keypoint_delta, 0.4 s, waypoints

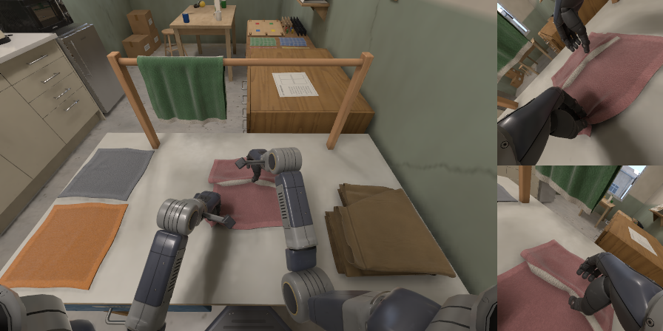R 12 546 456, -19 98 6, -21 -10 97, 45, tips 14 17 124, 21 77 125, 4 77 125, -12 77 121, -28 79 109. L -111 592 307, 0 100 0, -21 0 -98, 0, tips 14 -39 124, 21 -55 126, 2 -52 125, -13 -47 122, -28 -49 110. Base. Head 0 48. Camera 1418, 0 74 67, 100 0 0

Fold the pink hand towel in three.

R537503443518500489521505500t500500500i500500500m500500500r500500500l500500500 L500500500t507458475i498526487m503512494r500500500l500499500 B500500500 E500500
